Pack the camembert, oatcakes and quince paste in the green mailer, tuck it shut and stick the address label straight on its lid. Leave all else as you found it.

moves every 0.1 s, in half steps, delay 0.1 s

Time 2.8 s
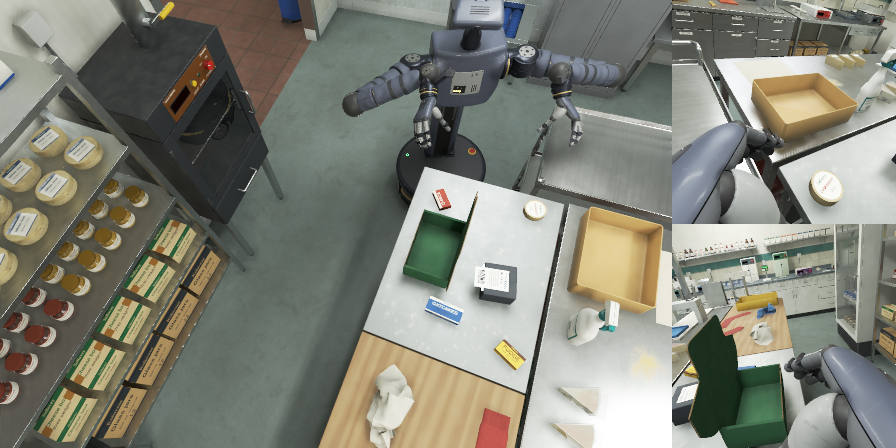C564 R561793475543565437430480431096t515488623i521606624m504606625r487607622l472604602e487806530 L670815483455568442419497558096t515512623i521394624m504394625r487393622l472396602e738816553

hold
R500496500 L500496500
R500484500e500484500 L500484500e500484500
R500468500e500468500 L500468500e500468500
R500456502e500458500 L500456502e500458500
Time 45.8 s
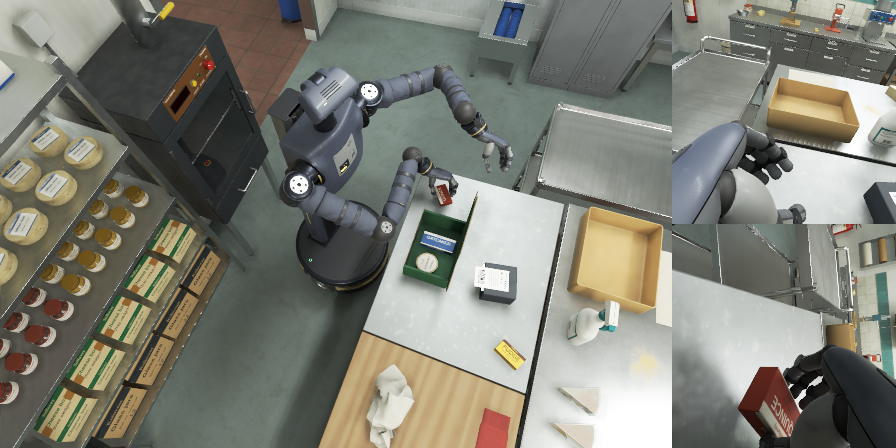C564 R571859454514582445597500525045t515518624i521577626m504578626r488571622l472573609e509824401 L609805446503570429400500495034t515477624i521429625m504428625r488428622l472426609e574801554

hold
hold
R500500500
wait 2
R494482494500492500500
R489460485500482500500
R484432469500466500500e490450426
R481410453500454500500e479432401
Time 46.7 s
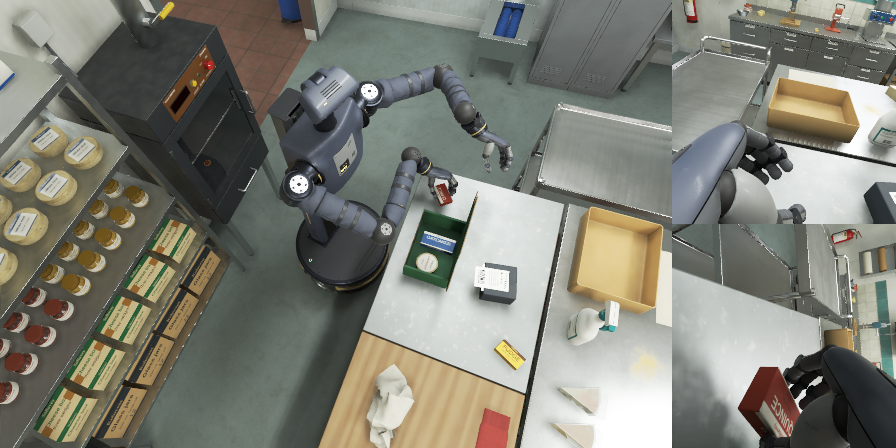C564 R570854452519582446594500534045t515518624i521577626m504578626r488571622l472573609e507819393 L609805446503570429400500496034t515477624i521429625m504428625r488428622l472426609e574801554

R482404435500450500500e458434386
R484410421500448500500
R485422409500446500500
R482438399500446500500
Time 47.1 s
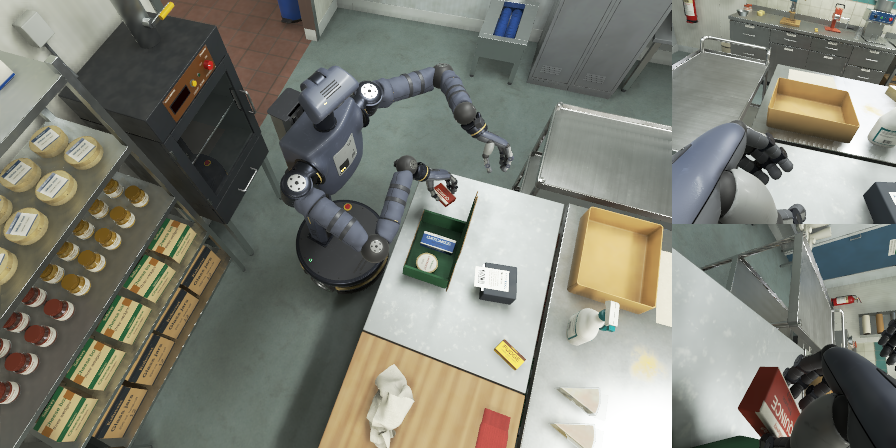C564 R567834438538582457575500566045t515518624i521577626m504578626r488571622l472573609e495807369 L609805446503570429400500496034t515477624i521429625m504428625r488428622l472426609e574801554

R476474391502450500500
R472510389502454500500
R470542395500460500500
R473556409500468500500
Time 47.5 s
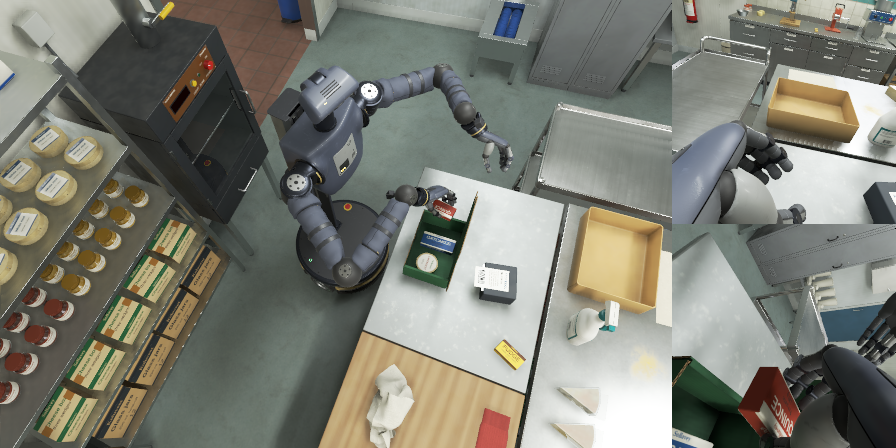C564 R562831416551582474546500589045t515518624i521577626m504578626r488571622l472573609e469805351 L609805446503570429400500496034t515477624i521429625m504428625r488428622l472426609e574801554

R483556445500480500500
R493544478
R500526498
hold
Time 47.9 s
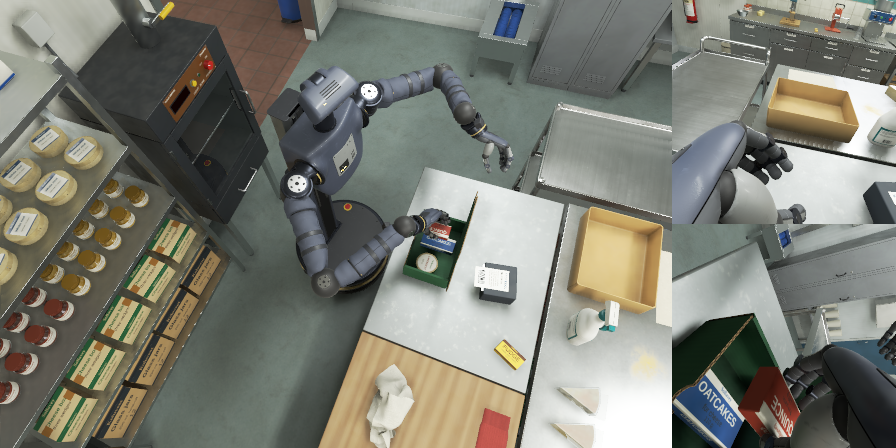C564 R559842407554582480535499594045t515518624i521577626m504578626r488571622l472573609e461809349 L609805446503570429400500496034t515477624i521429625m504428625r488428622l472426609e574801554

hold
hold
R498518500500502500500
R498540500
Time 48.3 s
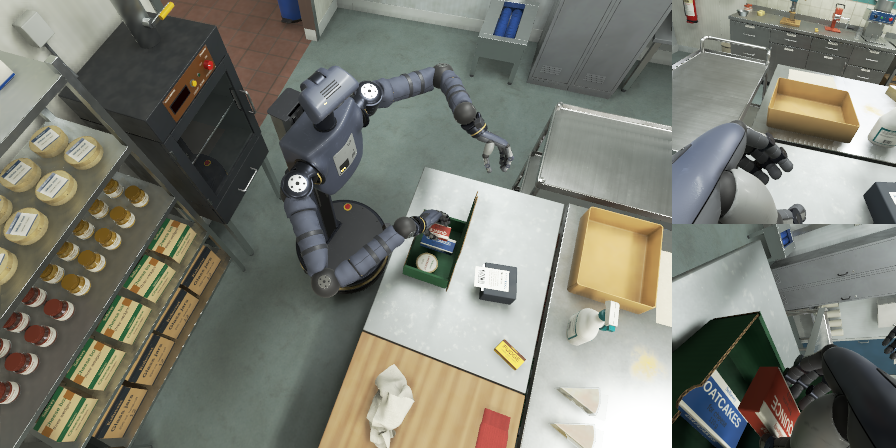C564 R559843407554582480535500594045t515518624i521577626m504578626r488571622l472573609e461810349 L609805446503570429400500495034t515477624i521429625m504428625r488428622l472426609e574801554

R498560500500502500500
R498568500
R498558500
R500540500t500512498i499493499m501495499
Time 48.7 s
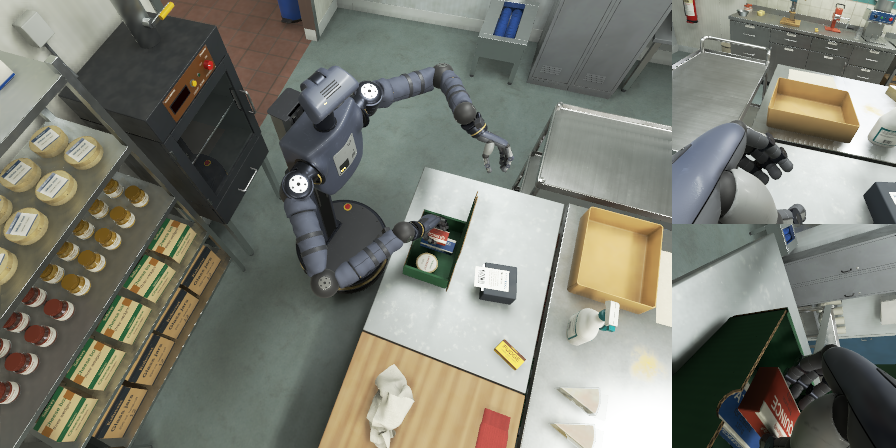C564 R558856407553582479537500593045t515518624i521577626m504578626r488571622l472573609e459816351 L609805446503570429400500496034t515477624i521429625m504428625r488428622l472426609e574801554

R500520502t500504500i500498500m500498500
R500508502t500499500i500501500m500501500r500501500l500501500
R500500500t500498500i500502500m500502500r500503500l500503500
Rt500497500i500503500m500504500r500504500l500504500
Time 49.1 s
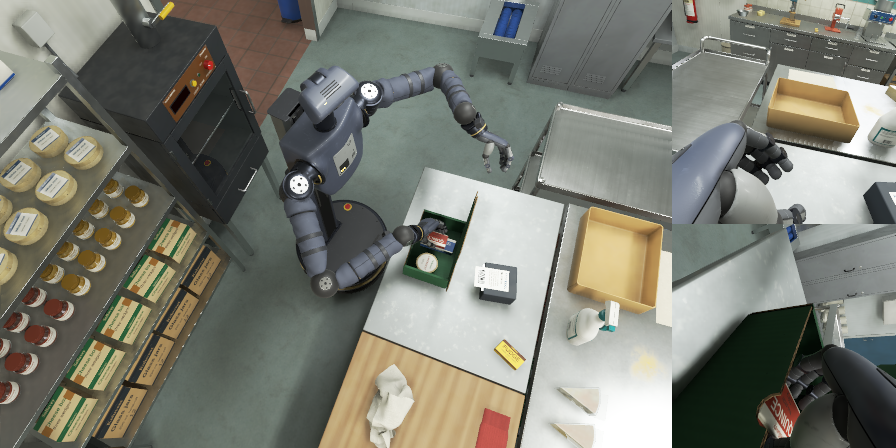C564 R559860407554582479536500593048t515516625i521579626m504579626r488571622l472574609e459818351 L609805446503570429400500496034t515477624i521429625m504428625r488428622l472426609e574801554

Rt500496500i500504500m500504500r500505500l500505500
Rt500493500i500506500m500506500r500512500l500511500
Rt500495500i500504500m500503500
hold
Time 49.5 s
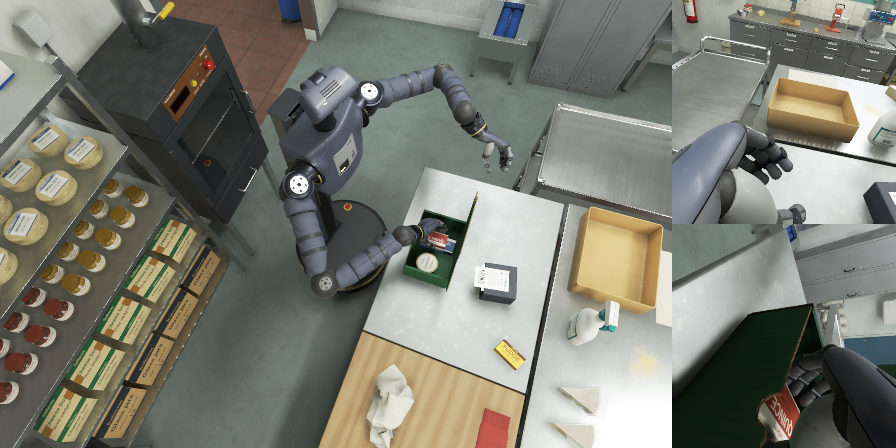C564 R559860407554582479536500593059t515511625i521584626m504584626r488581622l472583609e459818351 L609805446503570429400500496034t515477624i521429625m504428625r488428622l472426609e574801554

R500498500
R500484500
R500464500
R500440502502502500500e505468490
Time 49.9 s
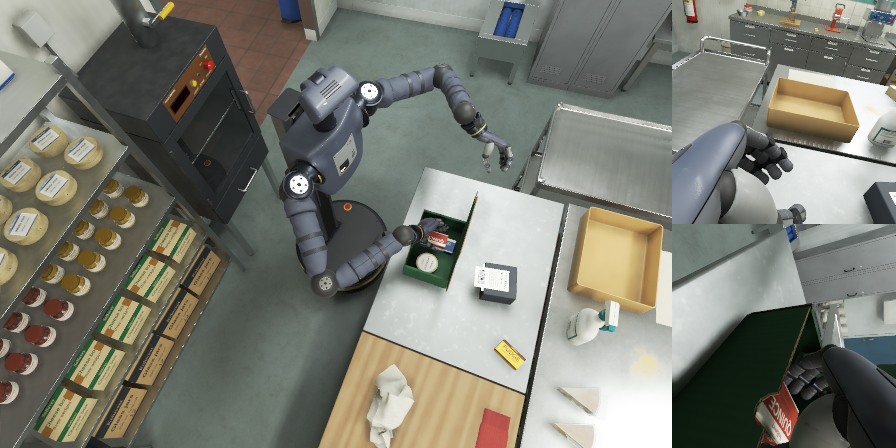C564 R559856407554582479537500593061t515509625i521585626m504585626r488585622l472587609e460816351 L609805446503570429400500496034t515477624i521429625m504428625r488428622l472426609e574801554

R500422506506506500500t500502500i500498500m500498500r500498500l500498500
R501416520518518499500t500506500i500499500
R504420534532530498500t500504500i500498500m500496500r500497500l500497500
R506430542540538498500m500499500r500497500l500498500
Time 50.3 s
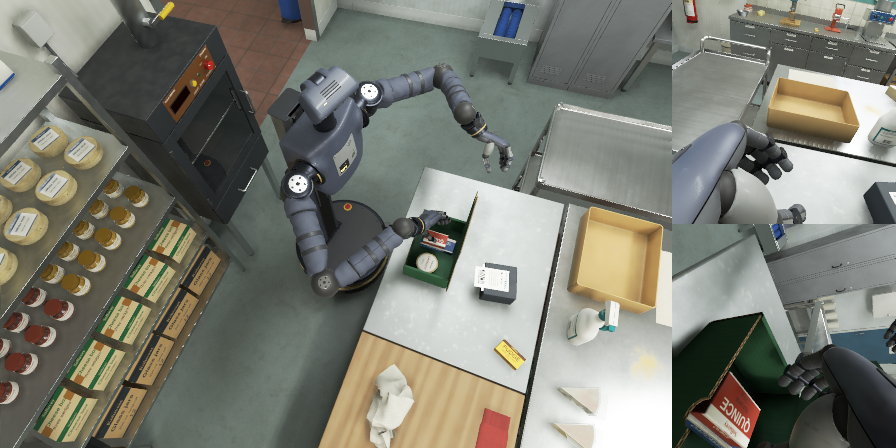C564 R559841410552583482545491589056t515512625i521584626m504583626r488584622l472585609e461811350 L609805446503570429400500495034t515477624i521429625m504428625r488428622l472426609e574801554

R506440546544542498500t500507499i500496499m500497499r500495500l500496500
R507446548546544498500t500502500i500496500m500497500
R507446548546546498500t500503500i500495500m500495500r500495500l500496500
R506446546546546498500i500499500m500499500
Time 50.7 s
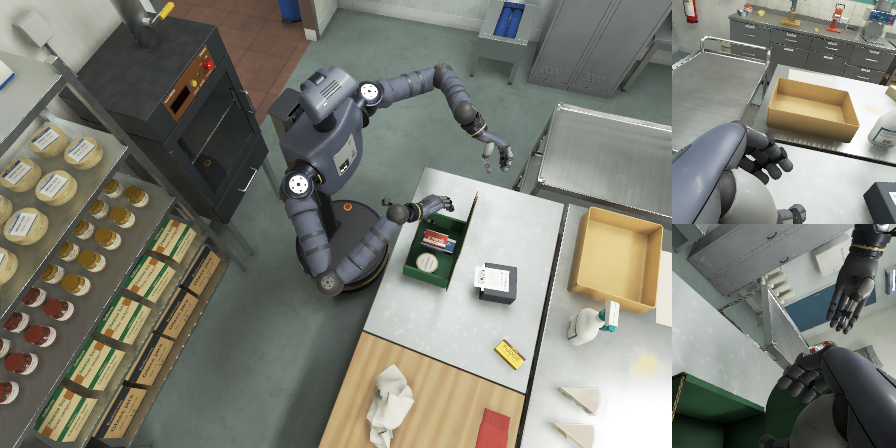C564 R560828420550586494569464563048t515517624i521580625m504579625r488579622l472581609e467818354 L609805446503570429400500495034t515477624i521429625m504428625r488428622l472426609e574801554

R506446546546544498500t500506499i500497499m500499499r500496500l500496500 L498498498r500501500
R506444540546544498500t499500500i500499500m500499500 L493494490504502498500
R504444534546544498500t500504500i500497500m500497500r500496500l500496500 L487486479510508493500i500499500r500502500l500502500
R501444522546544500500t500501500 L474472455519516487500t500495500i500502500m500501500
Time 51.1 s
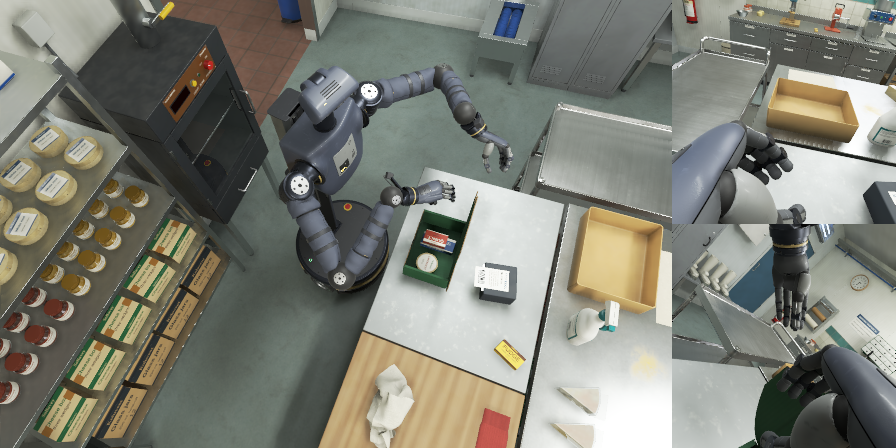C564 R562816429552585506582448522043t515519624i521577625m504577625r488575622l472577609e477827364 L608804444503572430400501497034t515478624i521429625m504428625r488428622l472426609e575801551

R497442510548542499500t500504500i500495500m500495500r500497500l500497500 L458456432529524482500t500497500m500503500r500503500l500503500
R493438490548542499500t500503500i500495500m500495500 L448444421535530478500t500497500i500501500m500501500
R490436470548540501500t500503500m500495500r500498500l500498500e531496524 L443438417537532476500t501493499i500504500m500502500r500502500l500503500e524438395
R485436447546536501500i500499500m500499500e514492507 L441442415533530478500t500499500i500499500m500499500e514432393
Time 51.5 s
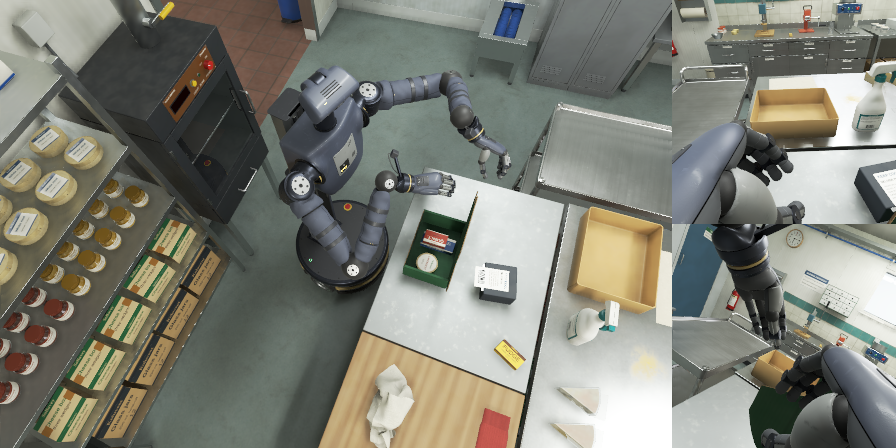C564 R561803430557580519582448476034t515523624i521572625m504572625r488571622l472573609e486829372 L599795431503585447403514517029t515474624i521430625m504430625r488431622l472429609e581792531

R480438425542530502500t500507499i500497500m500499500e497490490 L443450413527524483500t500496499i500502500m500502500r500501500
R479446407536522502500t500502500i500499500m500499500 L445464407517514489500t499502500i500501500m500503500
R478452399530516502500t500507498i500496499m500497499 L447474401508508494500t500497500i500503500m500501500
R478456395526514503500t500497501i500500501m500499500 L451480403504504498500t501492498i500505499m500501499
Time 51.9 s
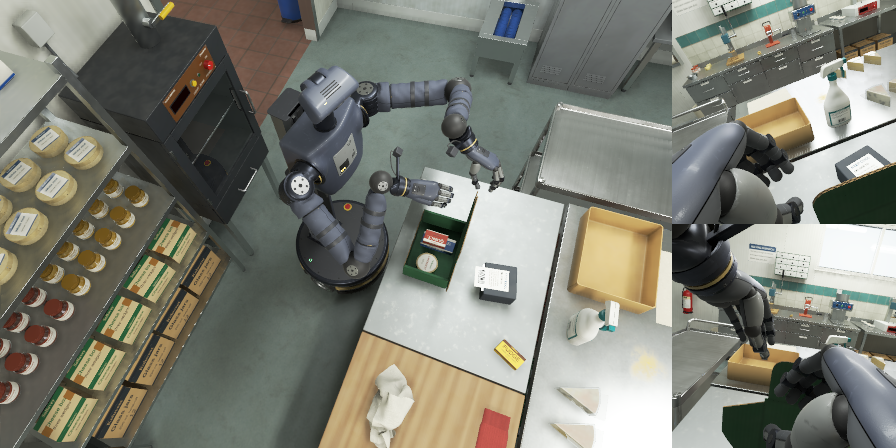C564 R557790414561573530574461446028t515527624i521570625m504570625r488570622l472572609e483828368 L587786412506592462408520535024t515471624i521432625m504432625r488432622l472431609e580781507

R478456397526514503500i500501500 L455482414502502498500t500502501i500501500m500501500
R476456399526512503500i500501500 L467486438502502498500e479474437
R476456399526512503500 L480492463
R478458399526514503500 L491496484
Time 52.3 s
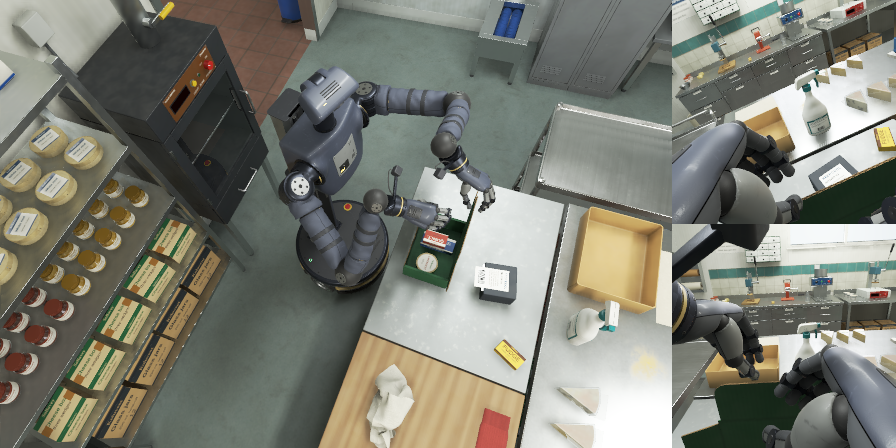C564 R552781392563567539569475432030t515524625i521569625m504569625r488570622l472572609e476825362 L578783396506593464409520537023t515472624i521434625m504433625r488432622l472431609e576776492

R482464397526512503500
R484480393524508503500
R486498391524504503500
R492524392522498501500
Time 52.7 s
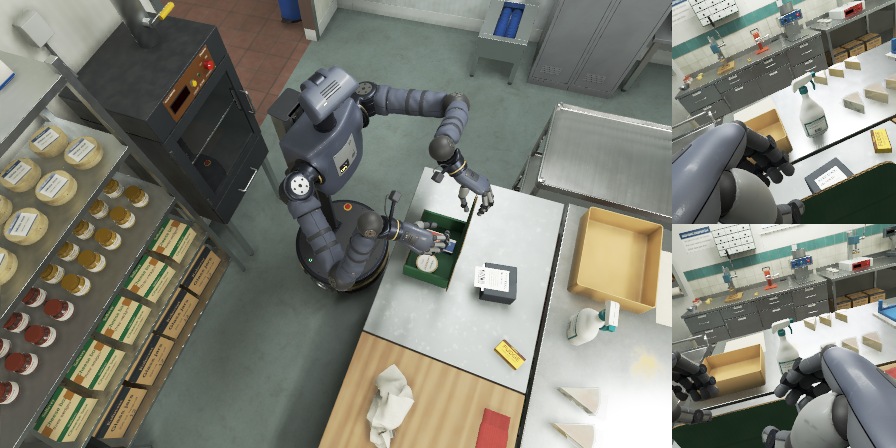C564 R548774369564560547564490424030t515524625i521569625m504569625r488570622l472572609e470823358 L578782395506593464409521537024t515473625i521434625m504434625r488432622l472431609e576776492

R499548400518492501500
R505570414512486499500
R512584427508482498500
R515594437506480498500
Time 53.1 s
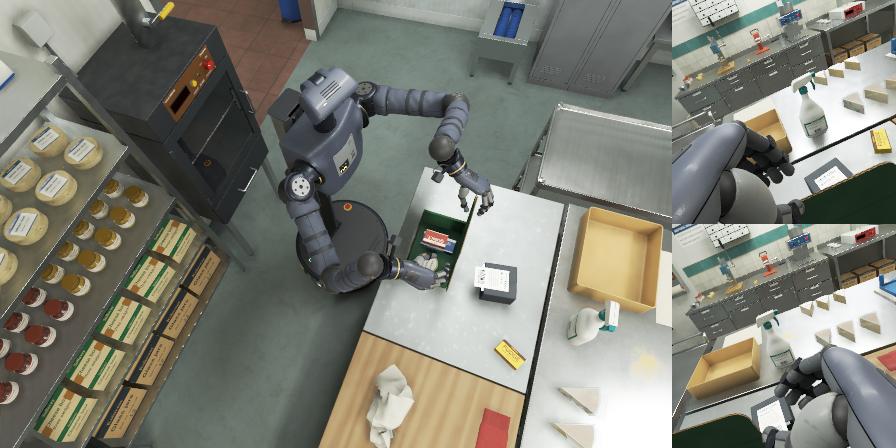C564 R548785349560554559571499429030t515524625i521569625m504569625r488570622l472572609e464830358 L578782395506593464409521537024t515473625i521434625m504434625r488432622l472431609e576776492

R517598443504480498500
R517596447502480498500
R515590451502480498500
R512568463502486498500
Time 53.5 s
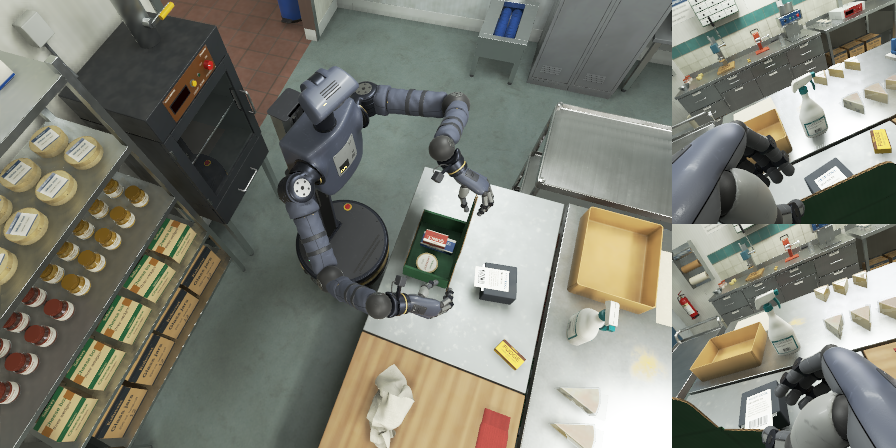C564 R551806337550551570581500441030t515524625i521569625m504569625r488570622l472572609e463834360 L578782395506593464409521537024t515473625i521434625m504434625r488432622l472431609e576776492

R507542478502492500500
R503518490500496500500
hold
R500500502
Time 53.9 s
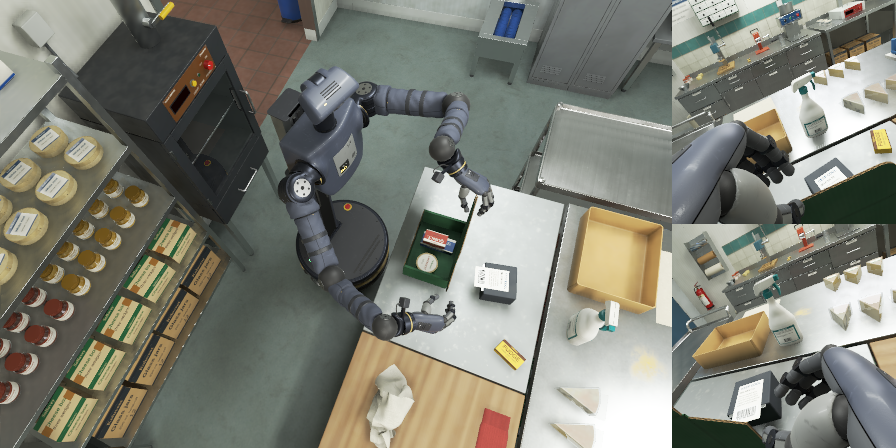C564 R552814333546550573584500447030t515524625i521569625m504569625r488570622l472572609e463833360 L578782395506593464409521537024t515473625i521434625m504434625r488432622l472431609e576776492

hold
L500502500r500501500
L500512500
L500526502t500499499l500501500
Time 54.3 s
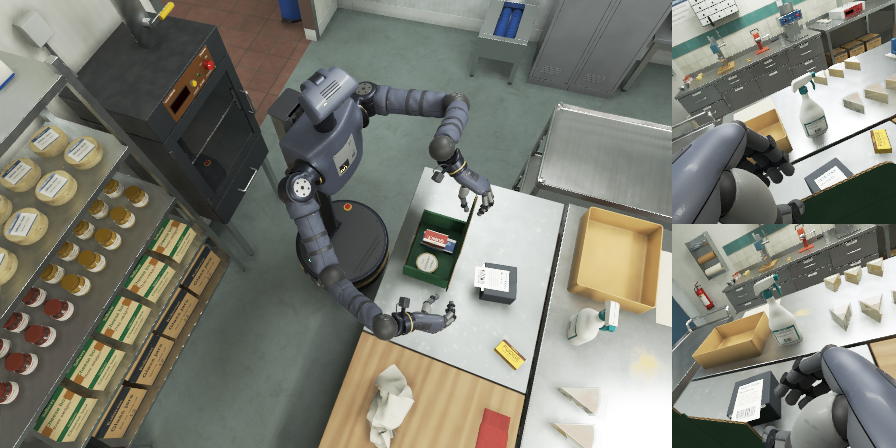C564 R552814333547550573584500446030t515524625i521569625m504569625r488570622l472572609e463833361 L578783395506593464409521537024t515473625i521434625m504434625r488433622l472431609e576777492

L500540502t500499500m500501500
L500546500t500496500i500503500m500504500r500504500l500505500
L500542500t500497500i500501500m499500500
L500532502t501489497i500505499m500502499
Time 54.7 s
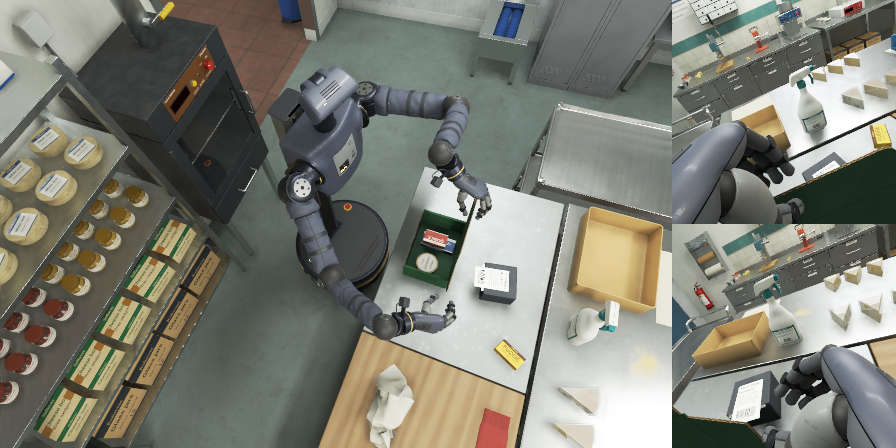C564 R552814333547550573584500446030t515524625i521569625m504569625r488570622l472572609e463833361 L578791395506593464409521537020t515471624i521435625m504436625r488435622l472433610e577782493

L500516502t500498499i500501500m500501500
Lt501492498i500504499m500503500
Lt499504502i500500501m500501501
L498500500t500500501i500501500r500504500l501503500
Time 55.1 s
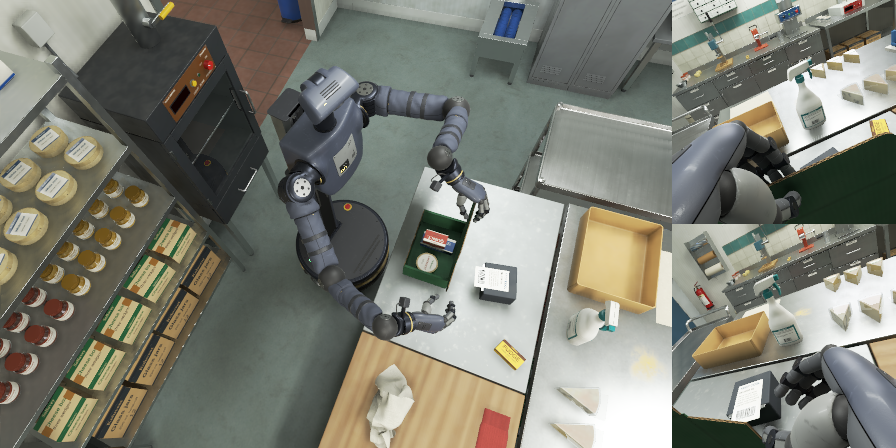C564 R552814333547550573584500446030t515524625i521569625m504569625r488570622l472572609e463833361 L578794395506593464409521537010t516464623i521439625m504437625r488437622l472436609e577783494

Lt500493498i500504499m500502499r500505500l501504500
L500500500t500497500i500504500m500505500r500505500l500506500
Lr500505500l500506500
Lt499502502i500502501m500504501r500505500l500506500
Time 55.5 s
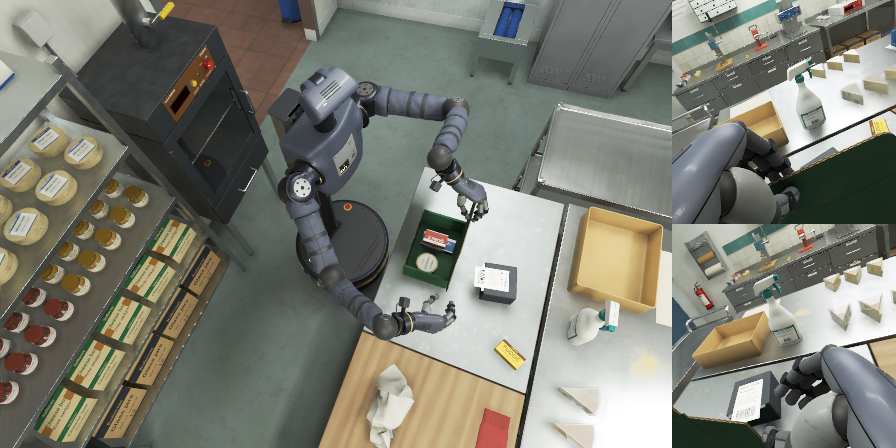C564 R552814333547550573584500446030t515524625i521569625m504569625r488570622l472572609e463833361 L578794395506593464409521537006t515462623i521442625m504441625r488443622l472442610e577783494

Lt500499501i500504500m500505500r500505500l500506500
Lt500497500i500505500m500505500r500505500
Lt500495500i500505500m500506500
Lt499500500i500505500r500501500
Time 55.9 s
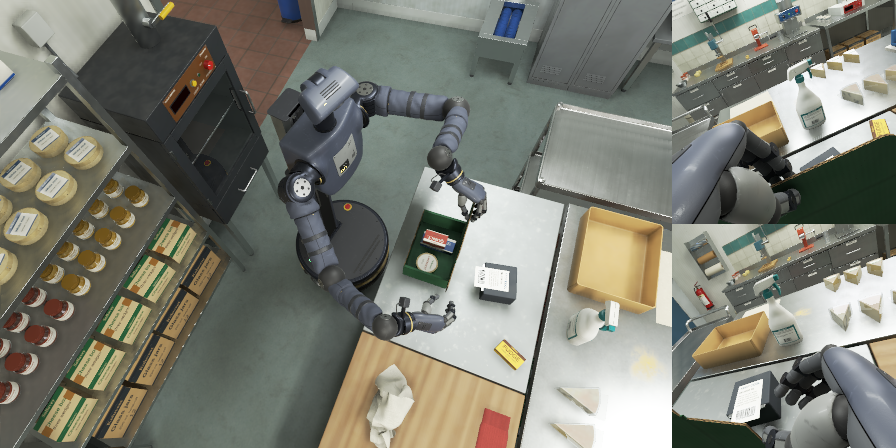C564 R552814333547550573584500446030t515524625i521569625m504569625r488570622l472572609e463833361 L578794395506593464409521537001t515462625i521446626m504447626r488448622l472447610e577783494

Lt501492497i500503498m500501498r500502499l501502499
Lt502483493i499506496m500502497r500503498
Lt503475489i499509495m501504497r500504498
Lt502477491
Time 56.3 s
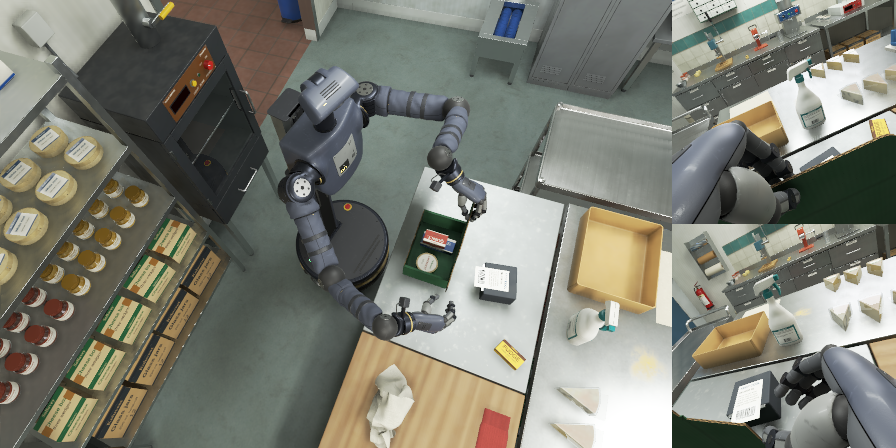C564 R552814333547550573584500446030t515524625i521569625m504569625r488570622l472572609e463833361 L578795395506593464410520537000t515460624i521447624m504447624r487448622l472447609e577784494

Lt502479491
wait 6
L490498505495500488500
L478500509491500478500
L469504512486500471500e505502514
